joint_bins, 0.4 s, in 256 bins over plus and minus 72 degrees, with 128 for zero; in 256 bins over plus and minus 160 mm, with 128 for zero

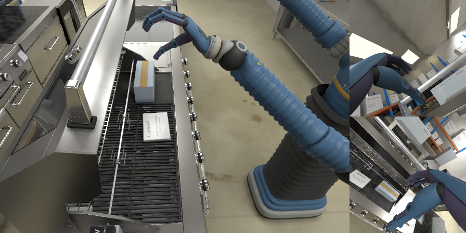R joints 123 30 -75 53 79 -98 22, 836 -313 1642, 0 0 -100, 100 0 0, 116, tips 15 -27 139, 23 111 142, 6 111 142, -11 112 137. L joints 93 34 -63 74 -8 -36 74, 1051 248 1567, 97 0 -25, -25 0 -97, 80, tips 15 12 142, 23 -83 142, 6 -83 142, -11 -84 137. Torso joints 435. Camera 1026 826 1847, -5 -70 -71, -100 5 2

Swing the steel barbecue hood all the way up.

128 128 128 128 128 128 128 255 128 128 128 128 128 128 128 128 128 128 128 128 128 128 128 128 128 128 128 161 128 126 128 128 128 128 128 128 128 128 128 128 128
